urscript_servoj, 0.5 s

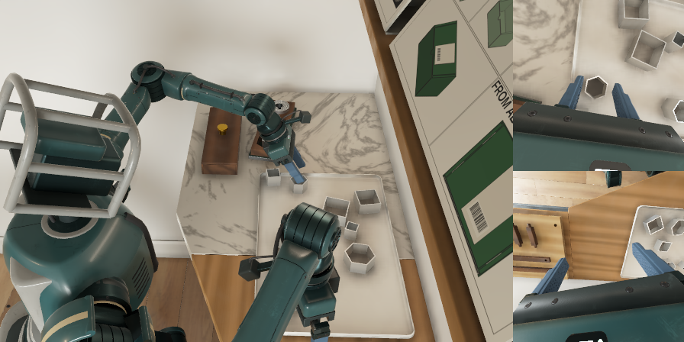R joints 144 57 -108 99 -56 113 -136, 370 -300 247, 0 0 -100, 0 100 0, 110. L joints 114 55 -110 99 93 -59 -158, 564 245 66, 46 -20 -86, -38 -92 1, 51. Torso joints 266. Base. Camera 162 -763 986, 21 73 -65, 96 -27 0
servoj([2.5125, 0.9939, -1.8824, 1.7261, -0.9860, 1.9717, -2.3681]) # right
rq_move(0) # right
servoj([1.9843, 0.9565, -1.9184, 1.7274, 1.6213, -1.0324, -2.7506]) # left
rq_move(137) # left
set_torso([0.266])
set_base([0.000, 0.000, 0.0000])

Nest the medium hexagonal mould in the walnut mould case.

servoj([1.9451, 0.9628, -1.9308, 1.7452, 1.5749, -0.9935, -2.7187]) # left
